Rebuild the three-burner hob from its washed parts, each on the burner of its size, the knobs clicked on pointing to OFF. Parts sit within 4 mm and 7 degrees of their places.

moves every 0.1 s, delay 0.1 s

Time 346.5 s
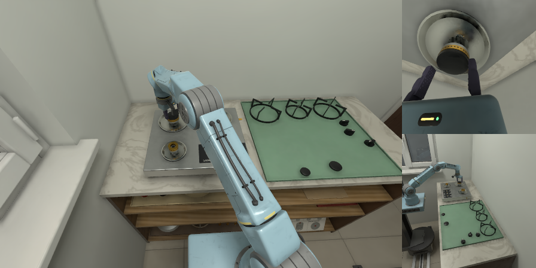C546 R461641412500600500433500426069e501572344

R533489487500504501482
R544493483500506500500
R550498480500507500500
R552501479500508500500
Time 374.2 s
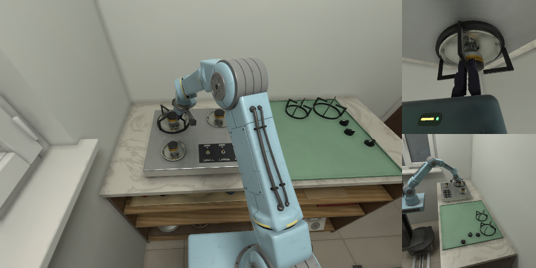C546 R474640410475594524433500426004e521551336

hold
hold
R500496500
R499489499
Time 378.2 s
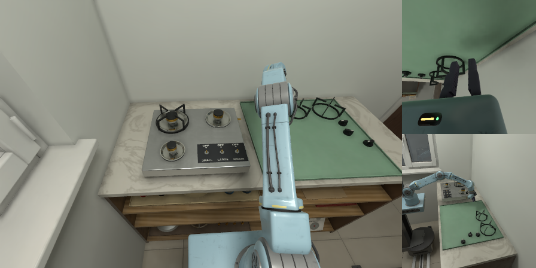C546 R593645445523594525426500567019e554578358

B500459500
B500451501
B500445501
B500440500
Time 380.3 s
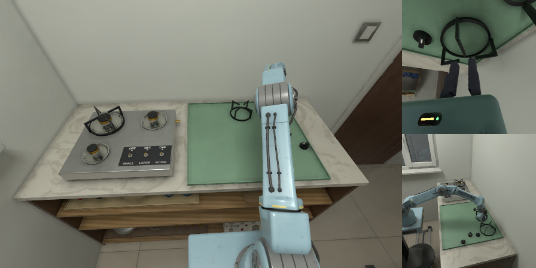C546 R593645445523594525426500567019e554578358

R508512501
R507519501
R504521501500499500500
R502519500
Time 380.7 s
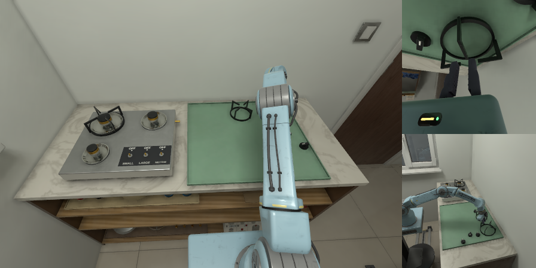C546 R595651446523594525426500567019e556583359

R501513500500500500481
R500506499
R501502499
hold
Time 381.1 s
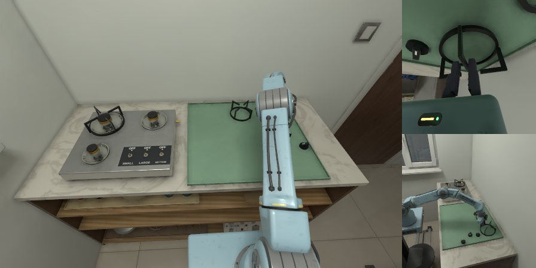C546 R596656446523594525426500567012e556584360

hold
hold
hold
hold
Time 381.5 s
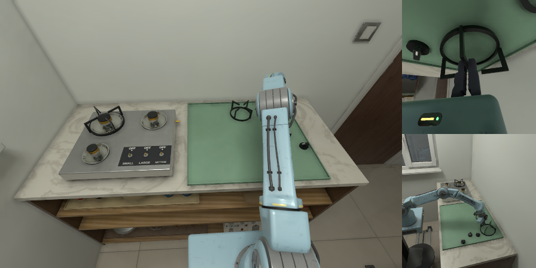C546 R596656446523594525426500567005e556584360

hold
R499499500
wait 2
R500494500
R499486500
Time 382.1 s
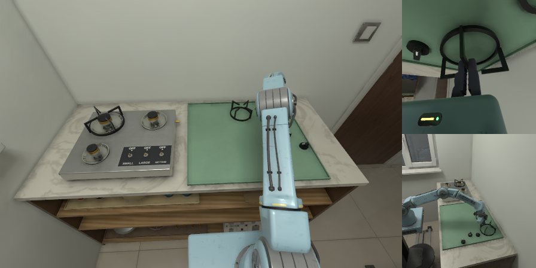C546 R595655445523594525426500567004e556584360

R496476499
R490467498501499499500
R479462495501496499500
R468461492500492500500
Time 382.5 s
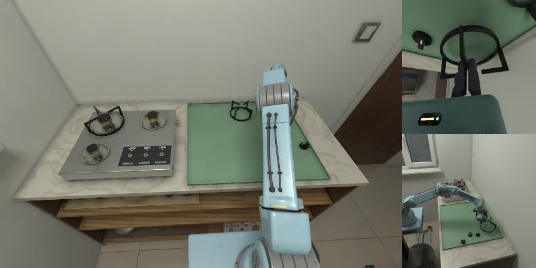C546 R592644445523594526425500566004e555579358

R459466491500489500500
R455471491500487500500
R452475489500485500500
R451478488500485500500
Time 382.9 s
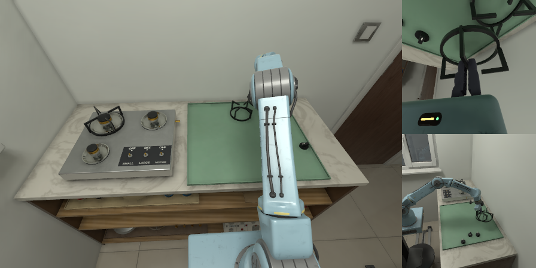C546 R574630441517594529414500551004e546564350

R448481488500484500500
R448484489501483500500
R448486489501483500500
R448487488500483500500
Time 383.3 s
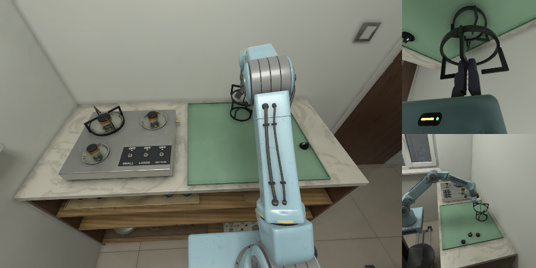C546 R549622435509594533403500525004e536551340

R447488488500483500500
R447490488500483500500
R447492488500482500500
R446493488501482500500
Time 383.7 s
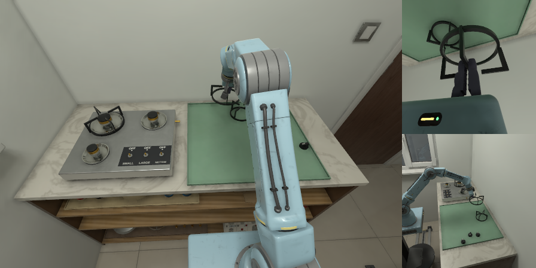C546 R528618430501594534400500502004e532547336

R446494488501482500500
R446496488500482500500
R446498488500483500500
R446498487501483501500
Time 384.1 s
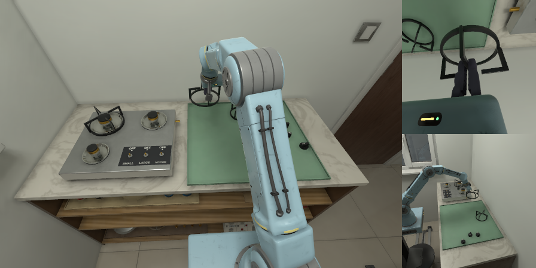C546 R504617425492594533403500475004e526545332

R447500488501483501500
R446502488500482500500
R446505488500482500500
R447506488500484501500
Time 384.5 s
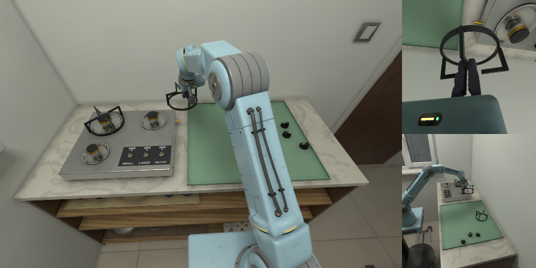C546 R480617419483594529414500449004e519547331

R449509488500485501500
R449515488501485500500
R454521490501487500500
R461525491500490501500
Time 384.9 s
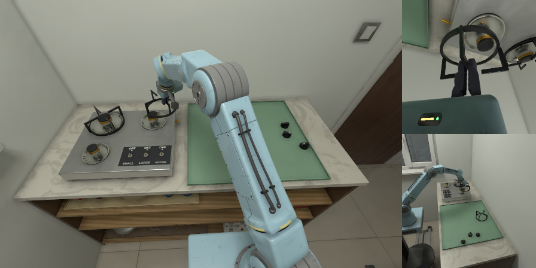C546 R458623414477594525428501431004e511553334

R476525495500495501500
R489520497
R497510499
hold
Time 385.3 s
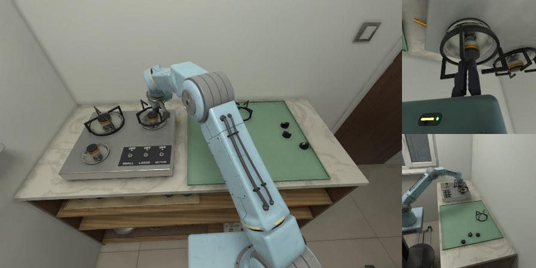C546 R448633412475594523433500426004e505560336

hold
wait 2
R502505499
R503511498
R502512498
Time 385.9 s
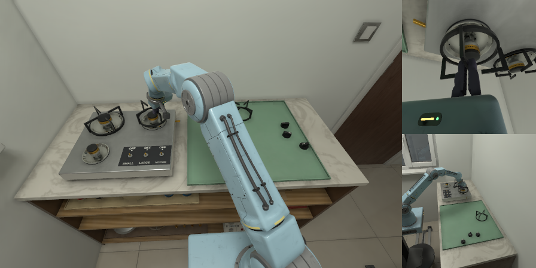C546 R448634412475594523433500426004e505560337

R501509499
R500508500
R500507500
R500504500
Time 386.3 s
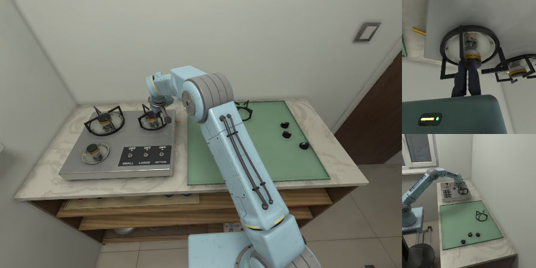C546 R449640412475594523432500426004e505561338

hold
hold
R500500500500500500510
hold
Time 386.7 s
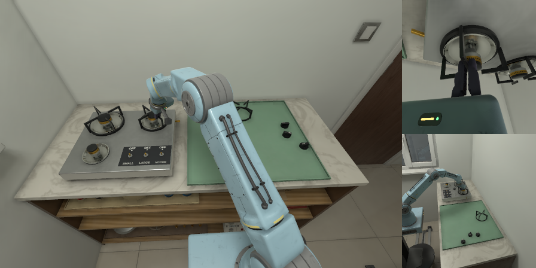C546 R449640412475594523432500426004e505561338

hold
hold
R500499500
R499492499
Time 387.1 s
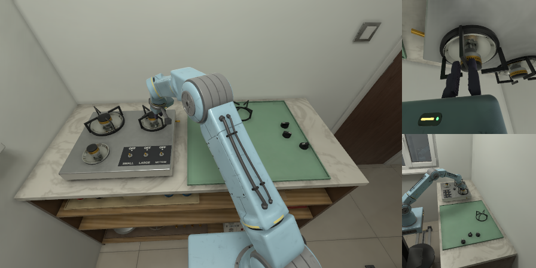C546 R449640412475594523432500426016e505562338

R500485499
R511482502
R525484507500500500503
R539488512500500500503
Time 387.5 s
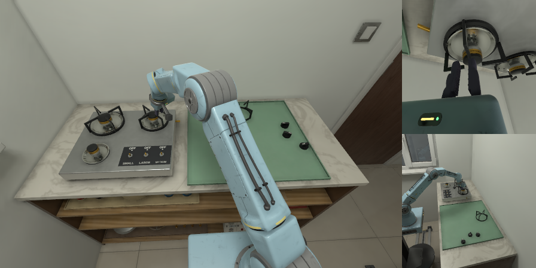C546 R452634412475594523432500426016e506559337

R548494514500500500503
R553498515
R554500515
R554501515
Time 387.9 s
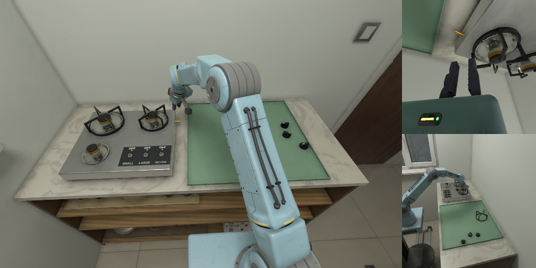C546 R473632418475594524433500426019e518554338

R553503515
R552504515e527501507
R553505515e527503507
R554505515e529505508
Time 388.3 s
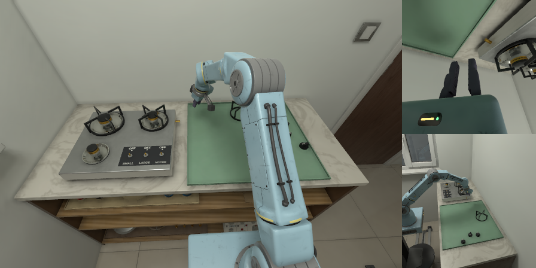C546 R497633425475594523433500426019e532554341

R554505515
R553506515500499500500
R552507515
R554508516
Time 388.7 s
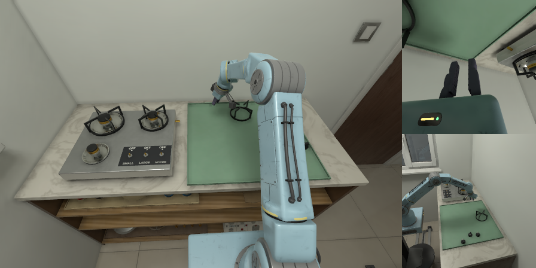C546 R523636432475594523433500426019e548558346

R553508515
R551508515
R552509515
R551510515
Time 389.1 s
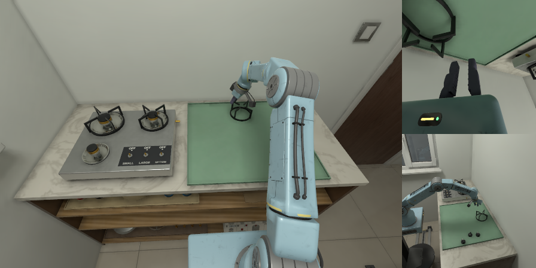C546 R544639438475594523433501426019e557563349

R546511513
R534511510
R523509507
R511505503500500500500
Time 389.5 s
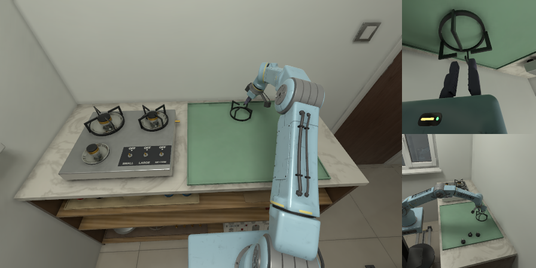C546 R561644443475594523433500426019e567573353

hold
R500500500
hold
R500501500
R501506500
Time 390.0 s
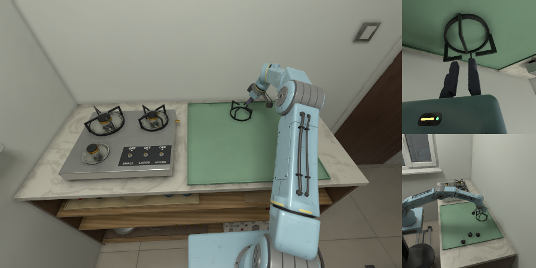C546 R563645444475594523433500426019e569575354

R501513499
R501519499
R501520499
R501517500
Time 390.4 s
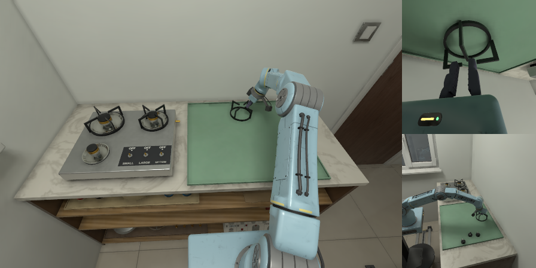C546 R564652444475594523433500426019e570578355

R500512500500501500481
R500506501
R501502501500500500500
R502501501
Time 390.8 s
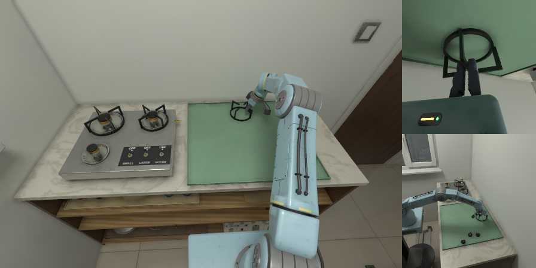C546 R564655444475594523433500426005e570580356

hold
hold
R500495501
R499488500
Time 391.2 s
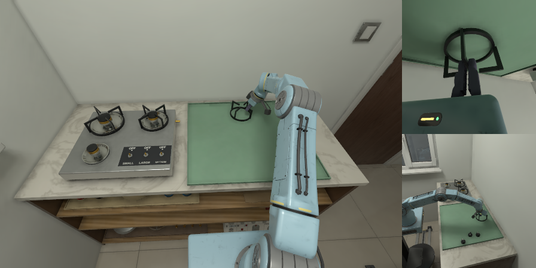C546 R564655444475594523433500426004e570580356

R492478496
R483472491
R471471486
R462473481
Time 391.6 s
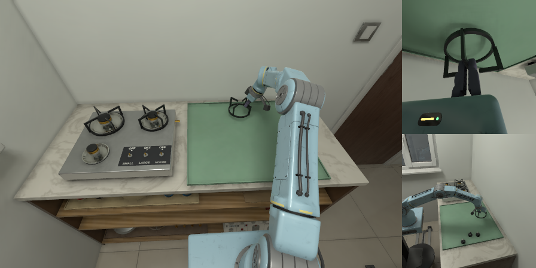C546 R559646441475594523433500426004e568574353

R456475479
R455477478
R455480478
R454482477
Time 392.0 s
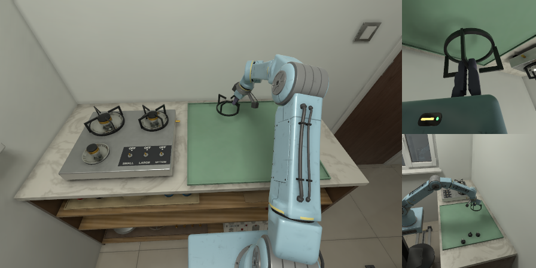C546 R540636432475594523433500426004e559559346

R453483477
R454484477
R454485477
R453485477
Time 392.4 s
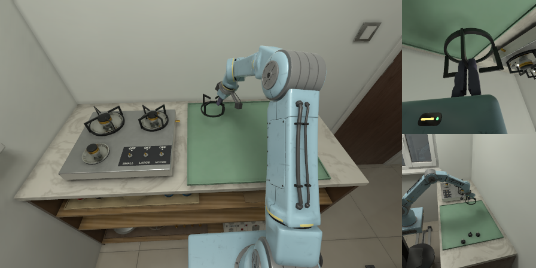C546 R519629422475594523433500426004e548549338

R453486477
R453487476
R452488476
R452489477
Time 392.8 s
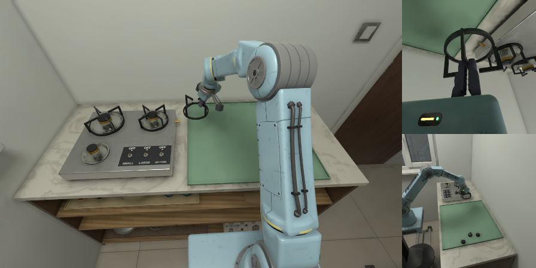C546 R495622410475594523433500426004e535541329

R453489477
R453489476
R452491476
R452492477
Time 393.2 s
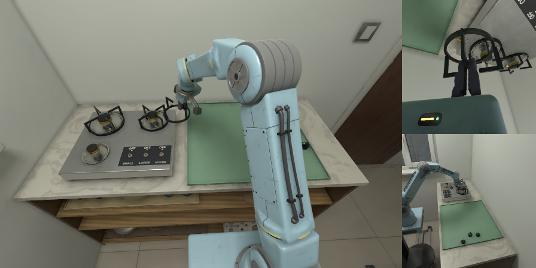C546 R477619401475594523433500426004e527539324

R452492477
R451493475
R451494476
R452495477
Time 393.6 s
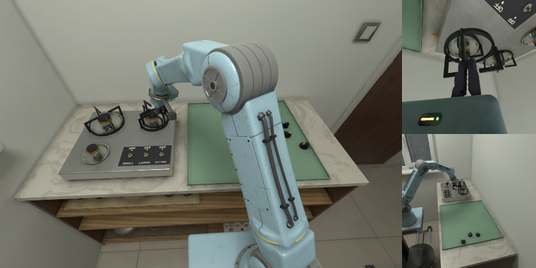C546 R456616390475594523433500426004e516538319

R451496476
R451498476
R452500476501500500500
R452501476
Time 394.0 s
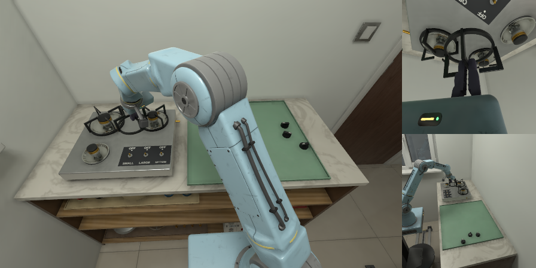C546 R434615380475594523433500426004e504541315

R451503475
R452506477
R453511477
R454517477
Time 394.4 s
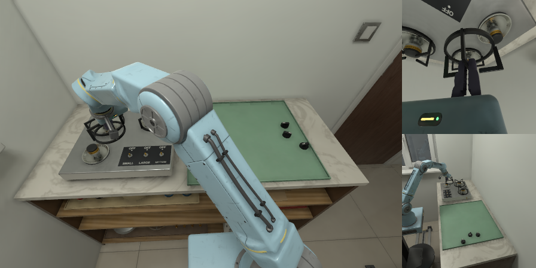C546 R413617369475594523433500426004e491547311

R461525481
R469530485
R482527491
R492521496
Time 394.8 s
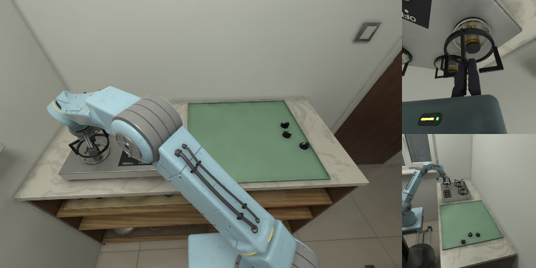C546 R396630361475594523433500426004e477559309

R499511499
hold
hold
hold
R499505501
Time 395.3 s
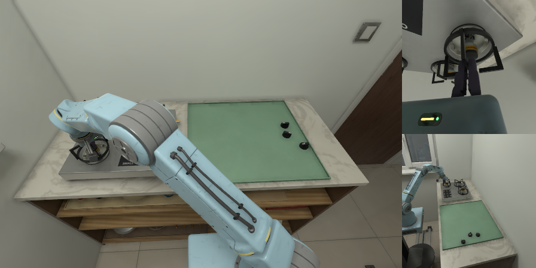C546 R396633361475594523433500426004e476561310

R499511501
R499512501
R500508500500501500500
R500507500
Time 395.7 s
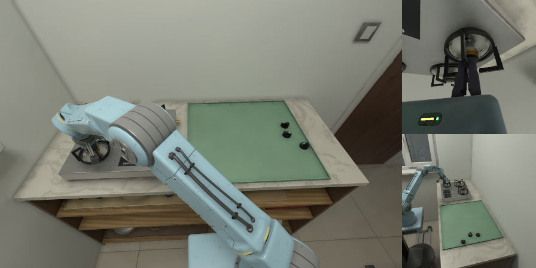C546 R395637361475594523433500426004e475562310

R500507500
R500504500
hold
hold
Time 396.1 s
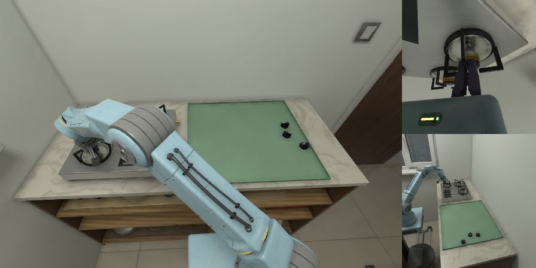C546 R395640361475594523432500427004e474564311

R500501500500500500510
hold
hold
R500500500
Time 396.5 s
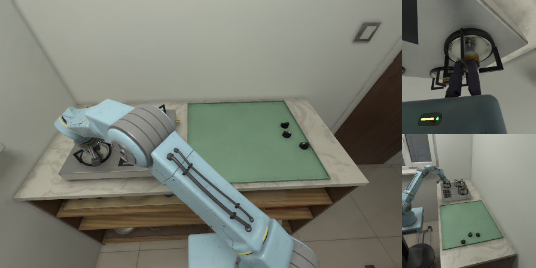C546 R395640361475594523432500427016e474564311

R500496499
R499488499
R505482501500499500500
R516481504
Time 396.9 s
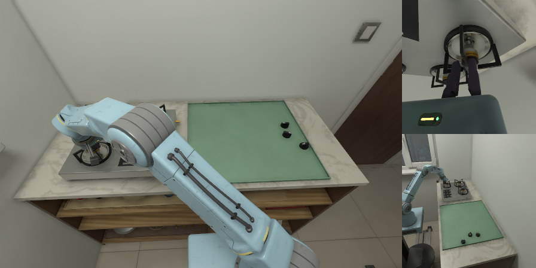C546 R396636361475594523433500426016e475562310

R530483509499498500506
R543488512498497499500
R552493515498496498500
R553496515498495498500
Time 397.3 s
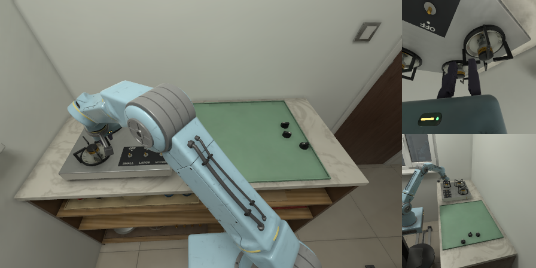C546 R410630365475595521435499424022e484554312

R553498515499495498500
R553500515499495498500e531483507
R553501515498494498500
R552502515498494498500
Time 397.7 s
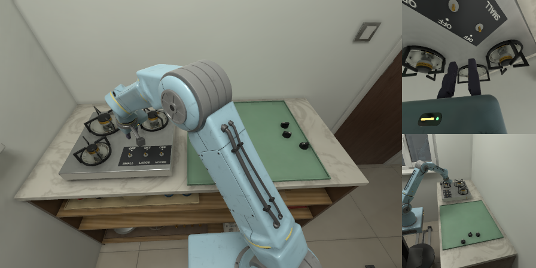C546 R434630372476596517441500419022e499545316

R553503516498495498500
R552503515498495498500
R553504515499494497500
R553504515499494497500
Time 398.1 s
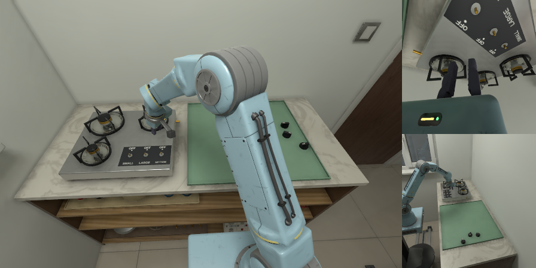C546 R457631379478597513448499414022e513540320

R553504515498495498500
R552505516498495498500
R553505516499494498500
R553505515499494497500
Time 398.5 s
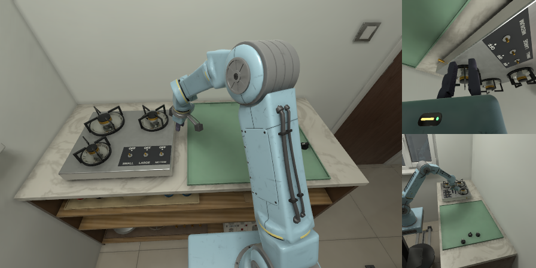C546 R480633385481598509456500410022e526539324

R553505515499494497500
R552506515499494498500
R552507515499495498500
R553507516499495497500
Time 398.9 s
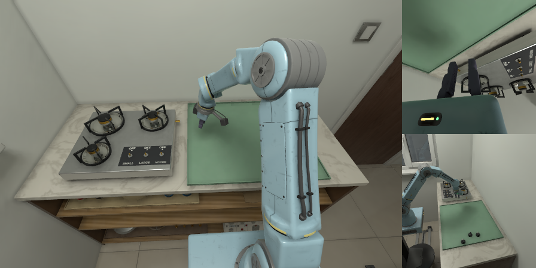C546 R504636392484598506464500407022e539539327

R552506516499494497500
R553507515499494498500
R552507515499495498500
R552507515500495497500
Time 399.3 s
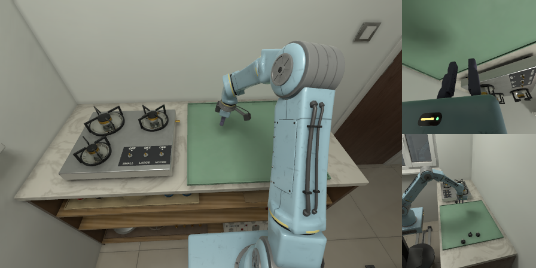C546 R530639400487599503473499404022e553544333

R552507516500494497500
R553508515499494498500
R553509515499495498500
R553508515500495497500
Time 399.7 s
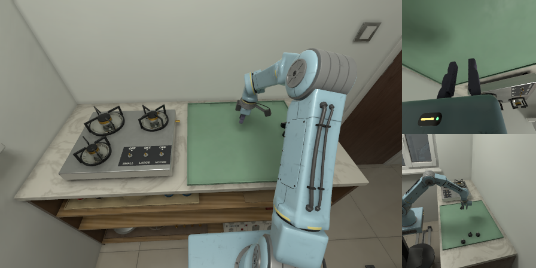C546 R550642406490600501481499402022e561548336

R552508515500495497500
R552509516500495498500
R553509516500494498500
R552509515500494497500
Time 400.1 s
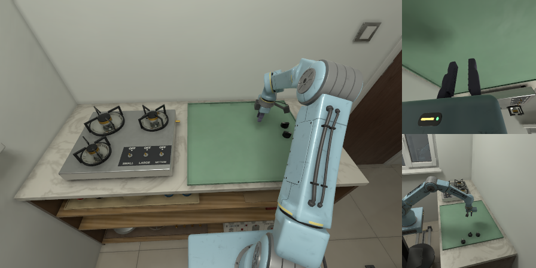C546 R577646413495600500490500400022e574558341

R552509515500495497500
R552510516500495498500
R551511516500495498500
R550511515500496498500
